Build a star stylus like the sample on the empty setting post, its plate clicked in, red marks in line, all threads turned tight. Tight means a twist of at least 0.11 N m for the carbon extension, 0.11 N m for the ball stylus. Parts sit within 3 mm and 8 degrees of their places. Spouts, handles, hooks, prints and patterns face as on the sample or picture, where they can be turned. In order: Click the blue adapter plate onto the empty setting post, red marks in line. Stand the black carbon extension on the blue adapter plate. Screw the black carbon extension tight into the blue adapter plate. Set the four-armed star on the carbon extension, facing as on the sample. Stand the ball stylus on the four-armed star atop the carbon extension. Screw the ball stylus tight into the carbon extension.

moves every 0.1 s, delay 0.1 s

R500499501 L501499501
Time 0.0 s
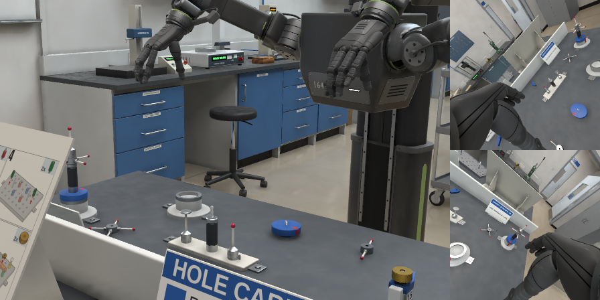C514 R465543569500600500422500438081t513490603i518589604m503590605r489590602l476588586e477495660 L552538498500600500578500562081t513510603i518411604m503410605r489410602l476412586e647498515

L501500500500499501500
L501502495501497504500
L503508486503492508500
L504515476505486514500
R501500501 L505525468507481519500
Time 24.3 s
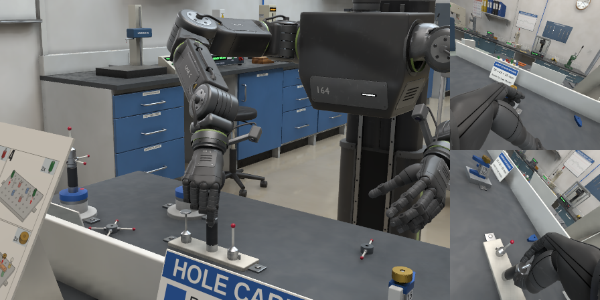C514 R494592483500600500486500401011t513523603i514555604m505536562r492534555l482533549e481520575 L560577458415553497497500600081t513510603i518411604m503410605r489410602l476412586e661572517

Rt501513497i501487497r500500497l500500498
Rt501513497i501487497m500500497r500500498
Rt501512497i502488497m500500497r500500498l501500498
Ri502488496r500500498l501501498
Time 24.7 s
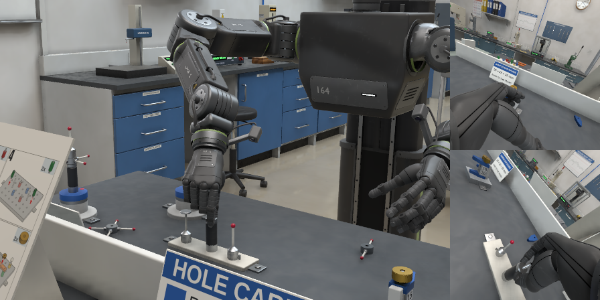C514 R494592483500600500486500401007t513525604i513552605m505536559r492534553l482533548e481520575 L560577458415553497497500600081t513510603i518411604m503410605r489410602l476412586e661572517

Rt501513497i502487496m500500497r500500498
Rt501513496r500500498l500500498
Rm500500497r500500498l500500498
hold
Rm500500498r500500498l500501498
hold
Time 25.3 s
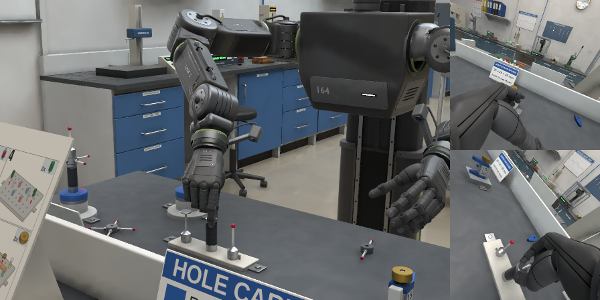C514 R494592483500600500486500401007t513525604i514552605m505537554r492534550l482533544e481520575 L560577458415553497497500600081t513510603i518411604m503410605r489410602l476412586e661572517

hold
Rm500501499r500501499l500501499 Li499500500m500511500r500504501
Li497500500m500533492r500524499l501513505
Li496500500m501548473r501551481l504539502
Li496500500m502541461r502551460l506554482
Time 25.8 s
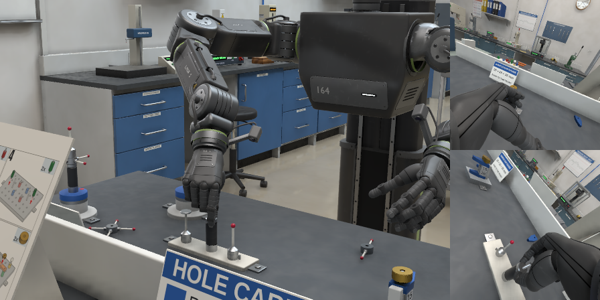C514 R494592483500600500486500401007t513525604i514552605m505537553r492535548l482535543e481520575 L560577458415553497497500600076t513510603i516411604m503432602r489424603l477419589e661572517

Rr499501499 Lm502521465r503531456l505541462
Lm501506481r502508470l503518463
Lm500501493r500500488
Lr500499497l500500495
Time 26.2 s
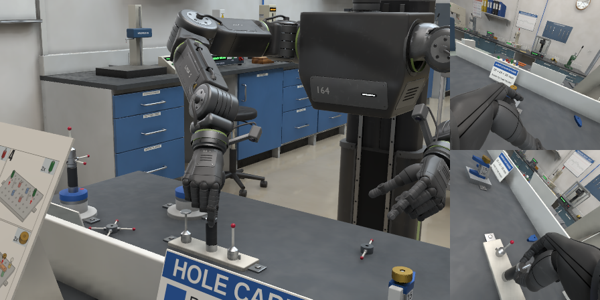C514 R494592483500600500486500401007t513525604i514552605m505538553r491536547l482535543e481520575 L560577458415553497497500600060t513510603i513412604m505463564r492466558l482468554e661572517

R500495502 L497499505500501500500t500496501i500505501r500500499l500500498
R500485503 L488500513500505501500t500490501i500510501
R498475510500499500500 L477502523500509501500t500488501i500512501
R494473527500496500500 L466503533501514502500t500487500i500509499
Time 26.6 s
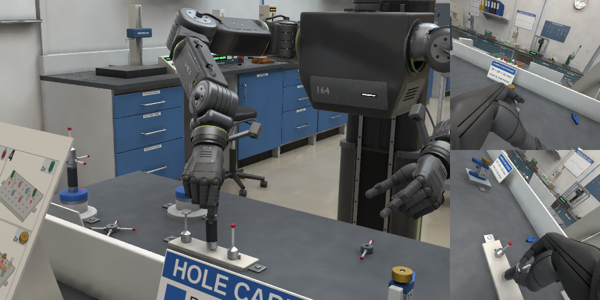C514 R494590483500600500486500401007t513525604i514552605m505538553r491536547l482535543e480519575 L557577460415553500500500600050t513504604i513420606m505463563r492466556l482468551e660573517

R490475543500494500500e475479537 L458503540501517502500t500488500i500508499
R486480554500492500500e472479547 L453503544501519503500t500488500i500510500
R485482559501491500500 L452504546501519503500t500495500i500504500
R486484561501491500500 L452504546501520503500t501482498i501517498m500500498r500500498l501499498
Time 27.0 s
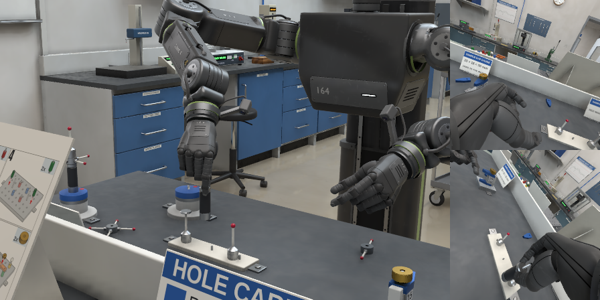C514 R490581497500600499493499400007t513525604i514552605m505538553r491536547l482535543e473512587 L542578474415550518520499598030t513490605i513432605m505464563r492466556l482468551e654576515

R486486561501491500500 L452505546501520503500t500499500i500503500m501500500r500500499l500500499
R486488560501491500500 L451505546501520503500t500498500i500503500m500500501
R486490558501492499500e486498558 L451505546501520503500t499503501m500500501r500500501e462506490
R488492553501492499500e490500553 L451505546501520503500e460504490
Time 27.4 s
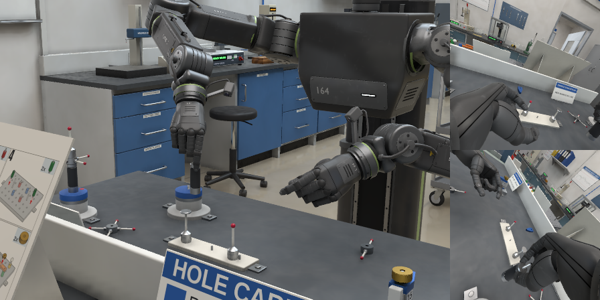C514 R485576518499600500504500400007t513525604i514552605m505538553r491536547l482535543e464509607 L525580491420547538542499591021t513485604i513438605m505464563r492466555l482467550e643580513

R490496545501494499500e494502545 L451506545501520503500e458503491
R493501534501495500500 L451508545501520503500e455502494
R495504524 L452511545501518502500e454503497
L454516544501514502500
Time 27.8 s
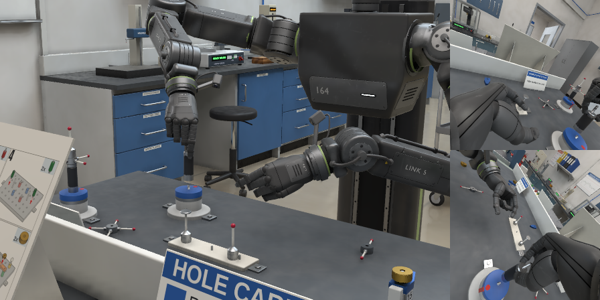C514 R481575533499600500511500401007t513525604i514552605m505538553r491536547l482535543e461509624 L508583507430544557563500578021t512484605i513438605m505464563r492466555l482468550e628582510

R500501506 L458520543501509501500
L462520540500505501500
L467516536
L474511530
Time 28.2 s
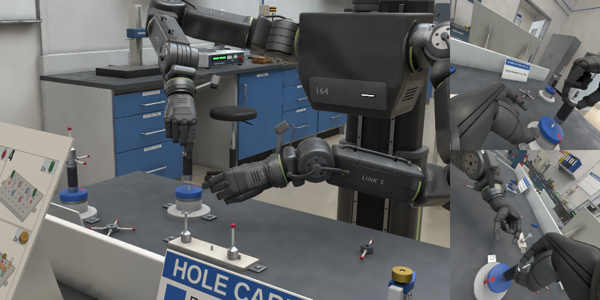C514 R480576535500600500512501401007t513525604i514552605m505538553r491536547l482535543e461510628 L493589522437542565571500570021t512484605i513438605m505464563r492466555l482468550e613585513

L479506524
L484504519
L486502516
L487502515
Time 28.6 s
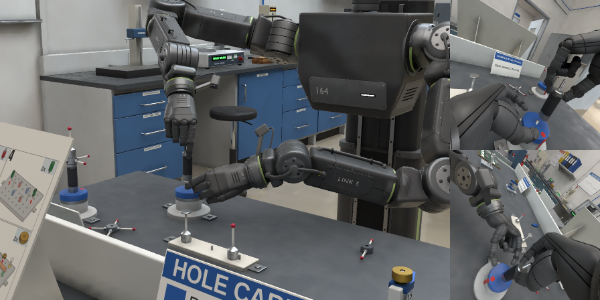C514 R480576535500600501512501401007t513525604i514552605m505538553r491536547l482535543e461510628 L485592530437542565572500570021t512484605i513438605m505464563r492466555l482468550e604589520

Rt502513496i501487495r500501500 L489501513
hold
hold
hold
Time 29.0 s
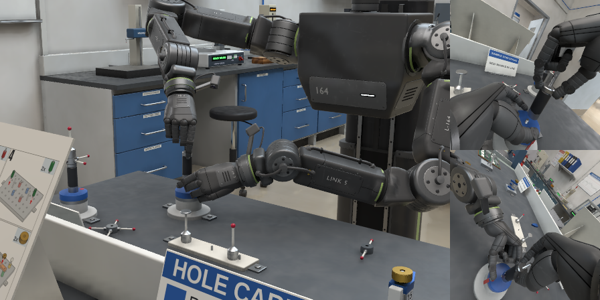C514 R480576535500600501512501401007t513525604i513552605m505538553r491536547l482535543e461510627 L481593534437542565571500570021t512484605i513438605m505464563r492466555l482468550e600590524

L501499500
hold
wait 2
R502499499 L502499499
R503500499
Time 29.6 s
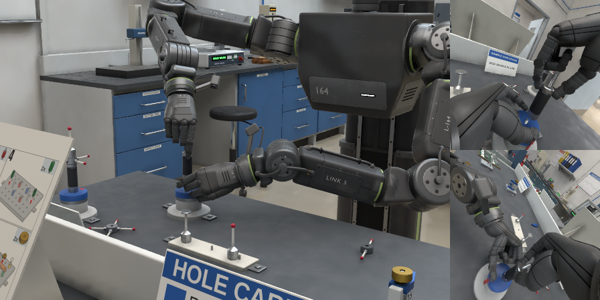C514 R480576535500600501512501401007t514525604i513552605m505538553r491536547l482535543e461510627 L481592534437542565571500570021t512484605i513438605m505464563r492466555l482468550e599590524

hold
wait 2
Lt500501500i499499500
L502504501i499498500
L503510502
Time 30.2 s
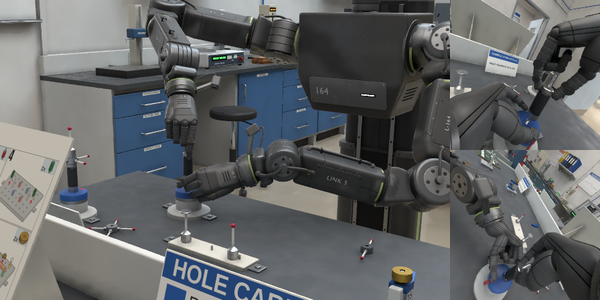C514 R481576535500600501512501401007t514525604i513552605m505538553r491536547l482535543e461510627 L481592534436542565571500570021t512484605i513438605m505464563r492466555l482468550e600590524

L503514502i500499500
L502514501
R501499500 L501514501
Rt500512496 L500512501t497502499
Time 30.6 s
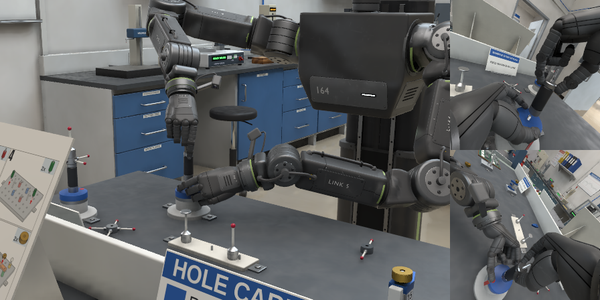C514 R481576535499600500512500401007t514525604i513552605m505538553r491536547l482535543e461510627 L482595534436542564571502570022t515484605i515436605m505464563r492466555l482468550e601590524

L500510501t495502499i496501500
Lt494502499i495501500
Lt493502500i494501500
L500509502t494500500i495499500
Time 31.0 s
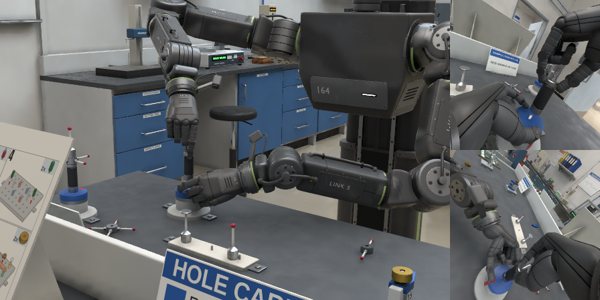C514 R481576535499600500512501401007t513525604i513552605m505538553r491536547l482535543e461510627 L482595534435541564571502570023t517485604i517436605m505464563r492466555l482468550e601590524

Lt496495500i497504500m500500499r500500499
Lt497490499i498509499m500500497r500500497l501499498
Lt497489498i498511498
Lt496491498i497508498m500500497
R499501500 Lt496494499i496506499m500500497r500500498l500500498
R499502499499500499500 L500510502t496495499i496505499r500500498
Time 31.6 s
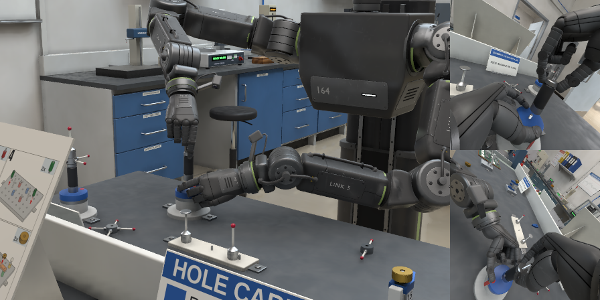C514 R481576535499600501512501401007t513525604i513552605m505538553r491536547l482535543e461510627 L482595534435541564571502570022t517484605i517436606m505463560r492466553l482467548e601590525

R499503499 Lt496494499m500500497r500500498l500500498
R499504499 Li496506499r500500498l500500498
R499505500 Lt496492499i497508499m500500498
R500506500 Lt496491499i497509499m500500498r500499498l500499498
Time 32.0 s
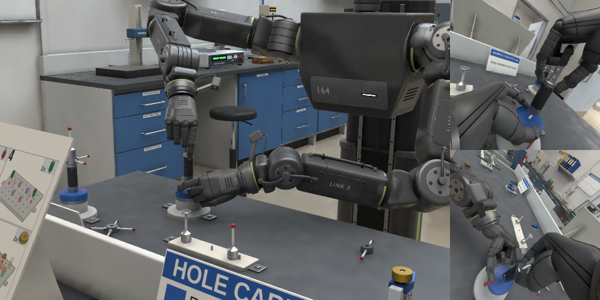C514 R481577535500600500512500401007t513525604i513552605m505538553r491536547l482535543e461511627 L482595534435541564571502570022t517484604i517435605m505463556r492466551l482467546e601590524

R500505500
R500505500 Lm500499498r500499498
R499505500 Lt495492499i496508499l500499499
R499506500 Lt495494499i496506499r499499499
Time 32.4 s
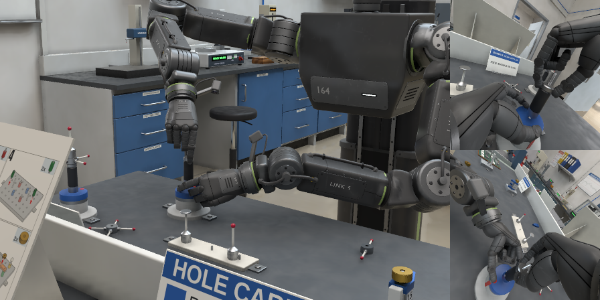C514 R481579535500600500512500401007t513525604i513552605m505538553r491536547l482535543e461511626 L482595534435541564571502570022t518484605i517435606m505463554r492465549l482466544e601590524

Lt495495499i496505499
R500502500 Lt495496499i496504499m500500501r500500501l501501501
Lt495497499m500501502r500500502l501501502
Lt495495499i496506499
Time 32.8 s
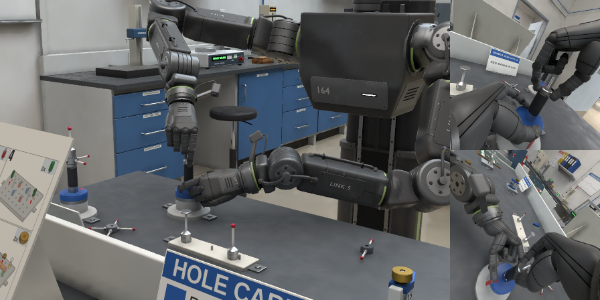C514 R481580535500600500512500401008t513524604i513551604m505537553r491536547l482535543e461512626 L482595534435541564571502570023t518484605i517435605m505462553r491465548l482465543e601590524

Lt496492499i496509499m500500501
Rt501512497i502490497 Lt496488498i497513498m500499499r500500499l500500499
Rt501505499i501496499 Lr500499498
Rt500499500i500501500 Lt496489498i497512498m500500498
Rt500499500 Lt496490498i497510498m500500499l500499499
Rt500498500i500502500 Lt495492499i496508499m500500499r500500499
hold
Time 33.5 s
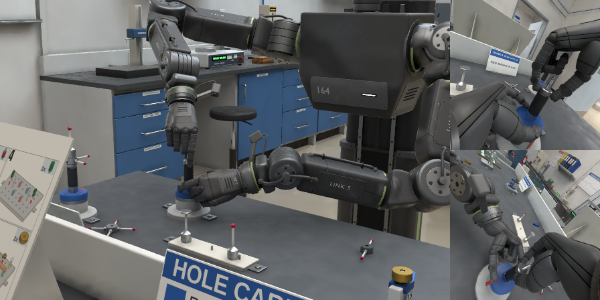C514 R481580535500600500512500401011t512522604i513553605m505537553r491536547l482535543e461512626 L482595534435541564571502570023t518484605i517435605m505462553r492464548l482465543e601590524

Lt495493499i496507499
Lt495494499
Lt495495499i496506499m500500501r500500501
R499501500 Li496505499l500501501
R498500500 Lm500500502
R497500500 Li496506499
R498500500 Lt495492499i496508499
Lt496491499i497509499m500500499
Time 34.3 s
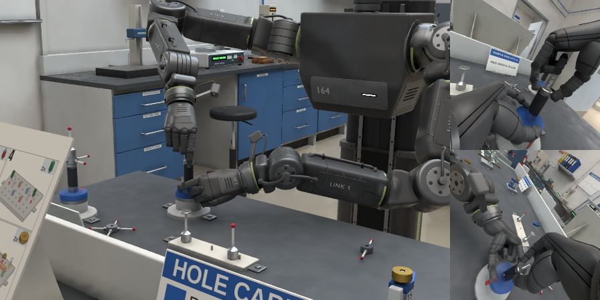C514 R480581535500600500512500401012t513521604i513554605m505537553r491536547l482535543e461512626 L482595534435541564571502570023t518484605i517435605m505462555r492464548l481466544e601590524

Lr500500499l501499499
Li496509499m500500498
Lt495493499i496507499
Lt495495499i496506499
R499501500 L499510502t495497499i496504499m500500501r500500501l500501501
R498501500 Lt495498499i495503499m500501503r500501502l500501502
Lt495497499i495504499
Ri500501500m500500501r500499501l500499501 Lt495493499i496507499
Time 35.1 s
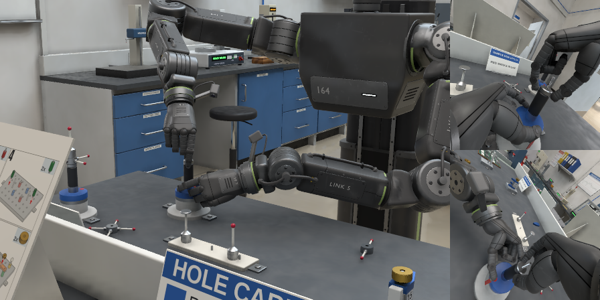C514 R480581535500600500512500401012t513521604i513554605m505537553r491536547l482535543e461512626 L482595534435541564571502570022t518484604i517435605m505463555r492465549l482466544e601590524

Ri499503500m500499505r500500503 Lt496488498i497512498
Rt500499500m500500505r500499504l500499503 Lt496485497i497515498m500499498r500499499l500499499
Ri499503500m500500505r500497504 Lr500499498
Rt500504501i500497501m500500506r500498506l501499506 Lt496487497i497514498l500499498
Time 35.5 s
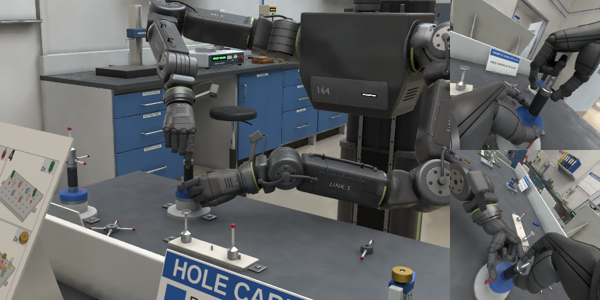C514 R480581535500600500512500401013t513521604i513557605m506537557r491535550l482534544e461512626 L482595534435541564571502570022t518484604i517436605m505463555r492465549l482465545e601590524

Rt500504500i500497500 Lt496489498i497511498m500500499
Rt500505500i500496500 Lt496491498i497509498m500500499
Rt500501500i500495500 Lt495493499i496507499
Li496506499
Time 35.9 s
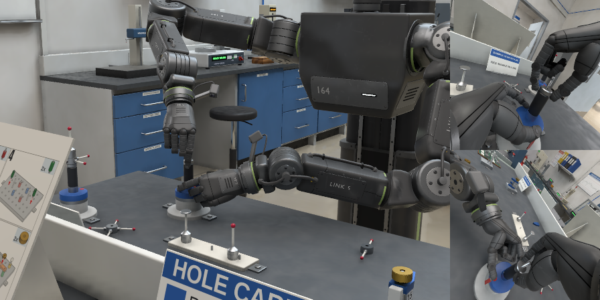C514 R480581535500600500512500401009t512523605i513554605m506537562r491534555l482533550e461512626 L482595534435541564571503570023t518484604i517436605m505462553r492464548l482465543e601591525

Ri500495500 Li496507499
Rt501505499i501497499
Rt501508498i501496498m500500498r500500498l500500498
Ri501496498m500500497
Rt501509498i501494498r500500497
Rm500500497l500500498
Ri501493498m500500497r500500498
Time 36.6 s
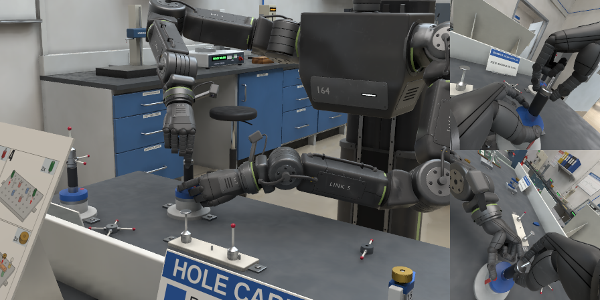C514 R480581535500600500512500401008t513524605i513552605m506537560r491534553l482533548e461512626 L482595534435541564571502570023t518484605i517436605m505462553r492464548l482465543e601590524

Rr500500498l501501498
Rt501509498m500500497r500500498
Ri501492498r500501498l500501498
Rm500500498
Rr500501498
Rt501510498m500500499
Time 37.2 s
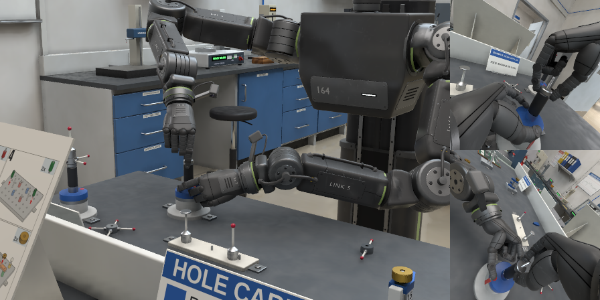C514 R480581535500600500512500401008t513524605i513552605m506537555r492535550l482534545e461512626 L482595534435541564571502570023t518484605i517436605m505462553r492464548l482465543e601590524

hold
Rm500501499r500501499l500501499
Rt501511497i501491497m500501499
Rr500501499
Rm500500499r500501499
hold
Rt501509498m500500501r500500501l500500501
Rt500497500i500503500m500500502r500499502
Rt499495500i501505500m500500503r500499503l500499502
Rt495497500i504504500m500500503
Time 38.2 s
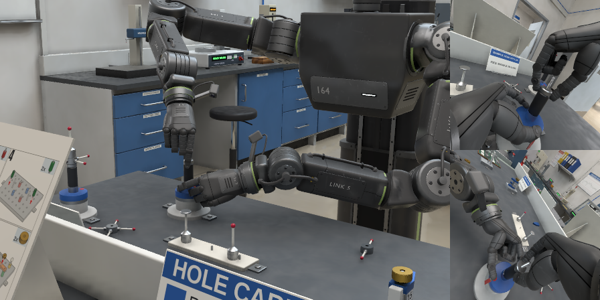C514 R480581535500600500512500401010t512523605i513553605m506538555r492536549l481535544e461512626 L482595534435541564571502570023t518484605i517436605m505462553r492464548l482465543e601590524

Rt491500500i509500500r500500502
Rt488505500i511496500m500500502l501500501
Rt491507500i509493500
Rt498508500i503492499r500500501l500500501
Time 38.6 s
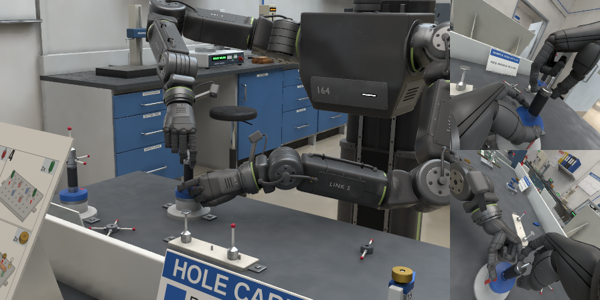C514 R480581534500600500512500401010t502523605i523553605m506538558r492535551l482534546e461512626 L482595534435541564571502570023t518484605i517436605m505462553r492464548l482465543e601590524

Rt506511499i497489498m500500501l500500501
Rt510513498i493487496
Rt511508499i494490497r500500501
Rm500500501l500500501
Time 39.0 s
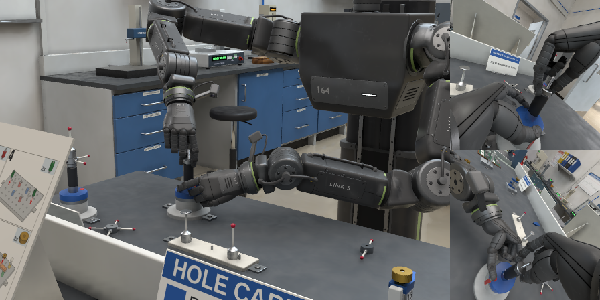C514 R480581534500600500512500401000t502530605i523547605m506538559r492535552l482534547e461512626 L482595534435541564571502570023t518484605i517436605m505462553r492464548l482465543e601590524

Rt511507499i495490496
Rt511508498i495490495
Rt511509497i494490495
Rt511511496
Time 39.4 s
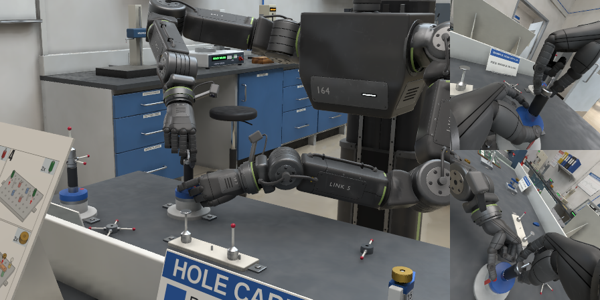C514 R480581534500600500512500401003t505528605i521549606m506538559r492535553l482534548e461512626 L482595534435541564571502570023t518484605i517436605m505462553r492464548l482465543e601590524

Ri495488495
Rt509513496i497488495
R500500500t509514496
Rt503499500i499501500
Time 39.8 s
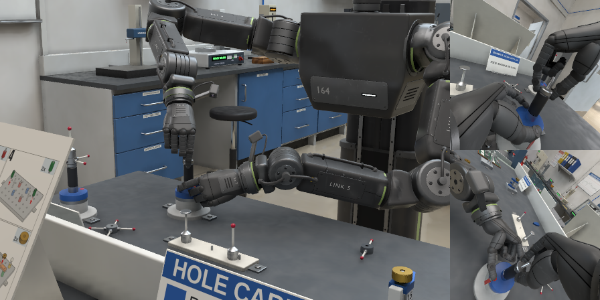C514 R480581534500600500512500401007t511525605i513551605m506538560r492535553l482534548e461512626 L482595534435541564571502570023t518484605i517436605m505462553r492464548l482465543e601590524

Rt502497499i499504500
Rt501495499i499505500
Rt499497500i502504500
Rt493499500i507501500
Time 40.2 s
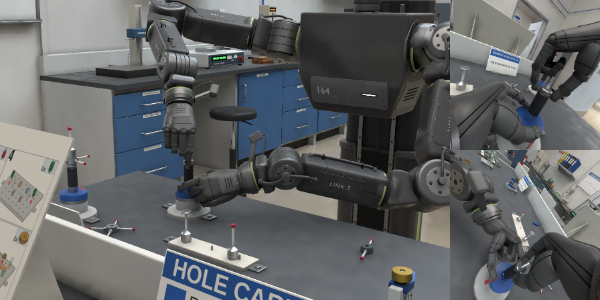C514 R480581534500600500512500401013t513521605i513555605m506538560r492535553l482534548e461512626 L482595534435541564571502570023t518484605i517436605m505462553r492464548l482465543e601590524

Rt488504500i511497500
Rt488507500i512494500
Rt494508500i506493500
Rt502510499i499490498
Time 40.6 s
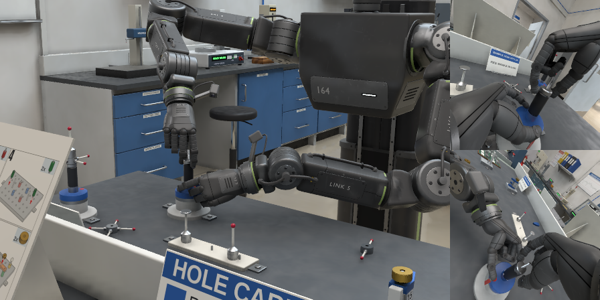C514 R480581534500600500512500401008t500524605i525552606m506538560r492535553l482534548e461512626 L482595534435541564571502570023t518484605i517436605m505462553r492464548l482465543e601590524

Rt509513498i493487496
Rt510512498i493487495
Rt511507500i495490497
Rt511507499i495491496
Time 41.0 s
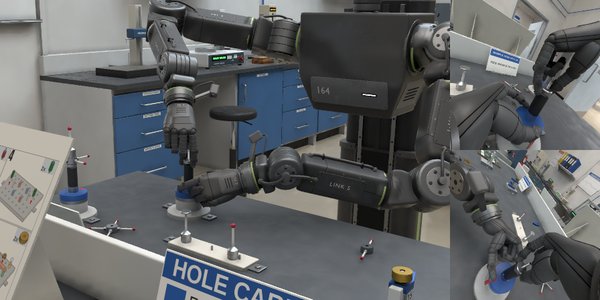C514 R480581534500600500512500401000t502530605i523547605m506538560r492535553l482534548e461512626 L482595534435541564571502570023t518484605i517436605m505462553r492464548l482465543e601590524

Rr500499501
Rt511509497
Rt511510496i495489495
Rt511511496
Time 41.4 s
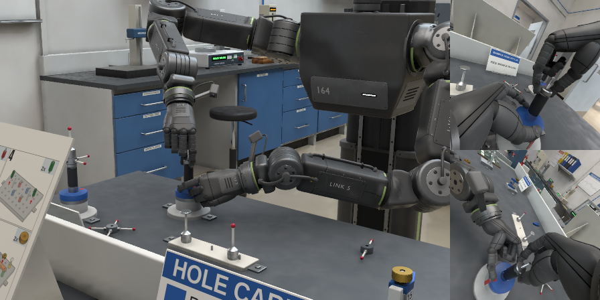C514 R480581534500600500512500401004t505528605i520549606m506538560r492534554l482534548e461512626 L482595534435541564571502570023t518484605i517436605m505462553r492464548l482465543e601590524

Rt511512496i496488495
hold
Ri500488496
Rt503498500i499503500
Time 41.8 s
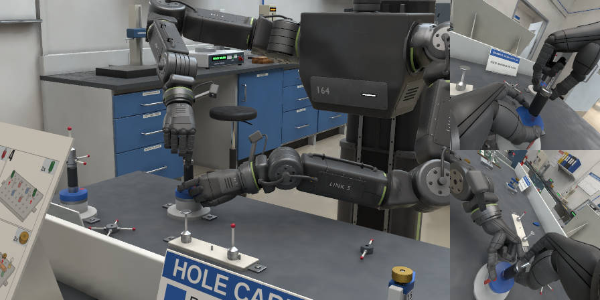C514 R480581534500600500512500401007t511525605i513550605m506538560r492534554l482534548e461512626 L482595534435541564571502570023t518484605i517436605m505462553r492464548l482465543e601590524

Rt502495500i499506500
Rt500496500i500505500
Rt496498500i505503500
Rt489502500i510498500
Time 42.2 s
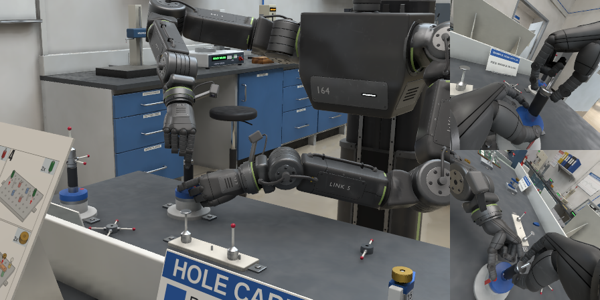C514 R480581534500600500512500401013t512521605i513555605m506538560r492534554l482534548e461512626 L482595534435541564571502570023t518484605i517436605m505462553r492464548l482465543e601590524

Rt487505500i512495500
Rt491507500i509493500
Rt499509500i502492499
Rt507512499i495488497
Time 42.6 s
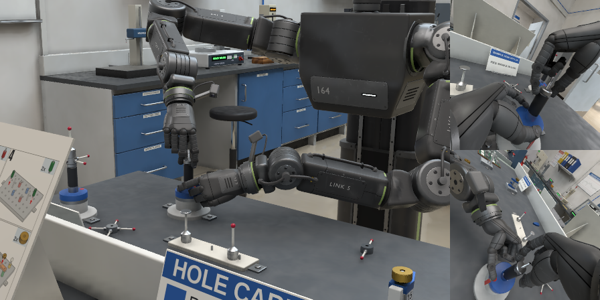C514 R480581534500600500512500401007t499525605i526550606m506538560r492534554l482534548e461512626 L482595534435541564571502570023t518484605i517436605m505462553r492464548l482465543e601590524

Rt511514498i493487496
Rt511508499i494490497
Rt511507499
Rt511507498i495490495
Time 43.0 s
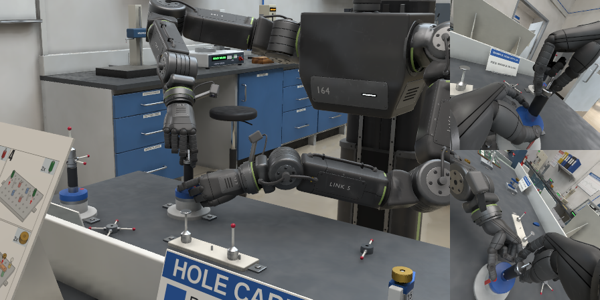C514 R480581534500600500512500401001t503529605i523548606m506538560r492534554l482534548e461512626 L482595534435541564571502570023t518484605i517436605m505462553r492464548l482465543e601590524

Rt511509497i495490495
Rt511510497i495490495
Rt511511496i495489495
Ri496489495
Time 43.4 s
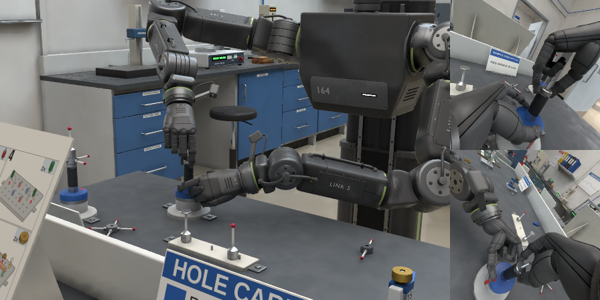C514 R480581534500600500512500401005t506527605i519550605m506538560r492534554l482534548e461512626 L482595534435541564571502570023t518484605i517436605m505462553r492464548l482465543e601590524

Rt510513496
Ri499488496
Rt504499500i498502500
Rt503496500i498505500
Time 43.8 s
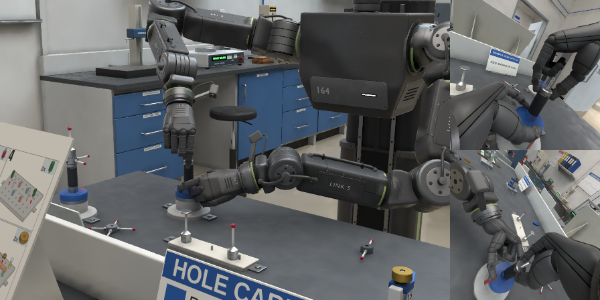C514 R480581534500600500512500401007t511525605i514551605m506538560r492534554l482534548e461512626 L482595534435541564571502570023t518484605i517436605m505462553r492464548l482465543e601590524

Rt502495500i498505500
Rt498497500i502503500
Rt492500500i508500500
Rt487505500i512496500
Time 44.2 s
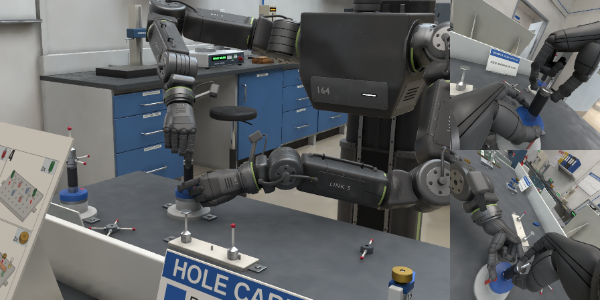C514 R480581534500600500512500401014t512520605i514556605m506538560r492534554l482534548e461512626 L482595534435541564571502570023t518484605i517436605m505462553r492464548l482465543e601590524

Rt488507500i511494500
Rt495508499i504493499
Rt504511499i497490498
Rt510513498i493487496
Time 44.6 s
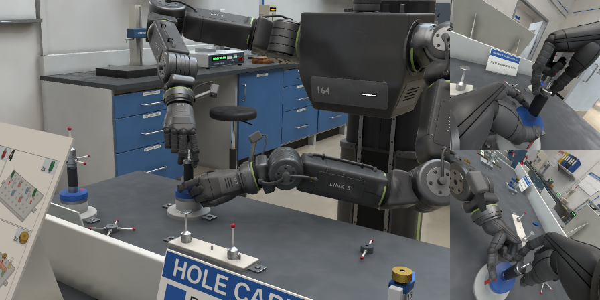C514 R480581534500600500512500401004t500527605i525549605m506538560r492534554l482534548e461512626 L482595534435541564571502570023t518484605i517436605m505462553r492464548l482465543e601590524

Rt512508500
Rt511507499i495490496
Rt511507499
Rt511508498i495490496
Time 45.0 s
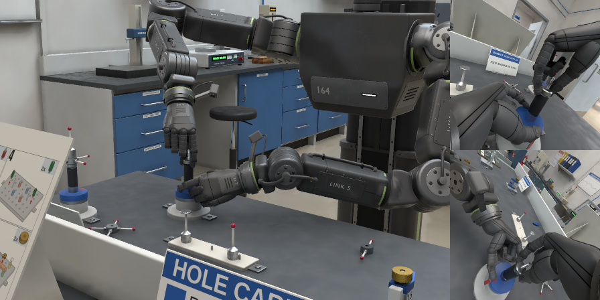C514 R480581534500600500512500401002t504529605i522548606m506538560r492534554l482534548e461512626 L482595534435541564571502570023t518484605i517436605m505462553r492464548l482465543e601590524

Rt511509497i495490495
Rt511510496i495489495
Rt511512496i496489495
hold
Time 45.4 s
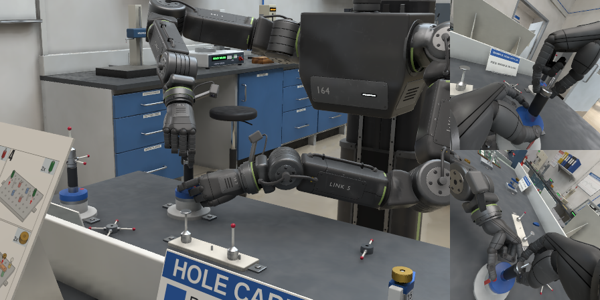C514 R480581534500600500512500401006t507526605i518550605m506538560r492534554l482534548e461512626 L482595534435541564571502570023t518484605i517436605m505462553r492464548l482465543e601590524

Rt509514496i498488496
Rt504500500i497501500
Rt503497500i498504500
Rt503495500i499505500
